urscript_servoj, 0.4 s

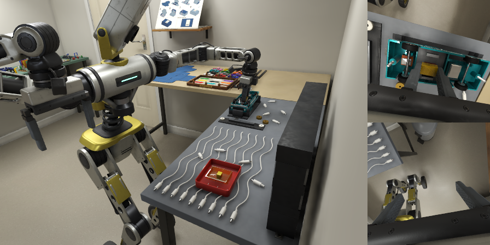R joints 3 114 24 119 -55 101 -143, 297 -338 258, 0 0 -100, 0 -100 0, 110. L joints 71 88 -68 96 -93 100 16, 342 509 76, -13 6 -99, -13 99 7, 32. Torso joints 342. Base. Camera 825 -531 510, -59 68 -45, 78 63 -7
servoj([0.0583, 1.9831, 0.4237, 2.0729, -0.9686, 1.7554, -2.5028]) # right
rq_move(0) # right
servoj([1.2311, 1.5330, -1.1954, 1.6788, -1.6168, 1.7417, 0.2751]) # left
rq_move(180) # left
set_torso([0.342])
set_base([0.000, 0.000, 0.0000])

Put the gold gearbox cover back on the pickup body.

servoj([1.2230, 1.5563, -1.1996, 1.6869, -1.6067, 1.7201, 0.2627]) # left
rq_move(192) # left
set_base([0.000, 0.000, -0.0001])
